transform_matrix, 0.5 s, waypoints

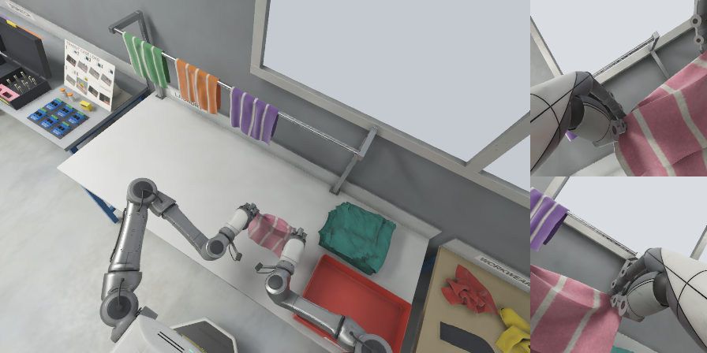R 632 -119 402, 73 11 -67, 67 0 74, 0, tips 19 52 131, 27 62 136, 5 59 134, -11 55 131. L 631 66 372, 73 -11 -67, -68 0 -74, 0, tips 19 -50 131, 22 -65 136, 6 -62 135, -12 -56 131. Base. Camera 165 -131 1461, 50 20 -84, 51 -85 11
right matrix: -0.082 0.673 0.735 0.632 0.994 0.000 0.110 -0.119 0.074 0.739 -0.669 0.402; gripper: 0.000; thumb: 0.019 0.052 0.131; index: 0.027 0.062 0.136; middle: 0.005 0.059 0.134; ring: -0.011 0.055 0.131
left matrix: -0.076 -0.676 0.733 0.631 -0.994 -0.002 -0.105 0.066 0.073 -0.737 -0.672 0.372; gripper: 0.000; thumb: 0.019 -0.050 0.131; index: 0.022 -0.065 0.136; middle: 0.006 -0.062 0.135; ring: -0.012 -0.056 0.131
base: 0.000 0.000 0.000

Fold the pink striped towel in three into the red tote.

right matrix: -0.083 0.645 0.760 0.628 0.994 0.000 0.109 -0.119 0.071 0.764 -0.641 0.416; thumb: 0.023 0.082 0.112; index: 0.020 0.035 0.123; middle: 0.005 0.050 0.129
left matrix: -0.079 -0.649 0.756 0.627 -0.994 -0.002 -0.106 0.065 0.070 -0.760 -0.646 0.386; thumb: 0.022 -0.080 0.113; index: 0.021 -0.037 0.124; middle: 0.006 -0.050 0.129
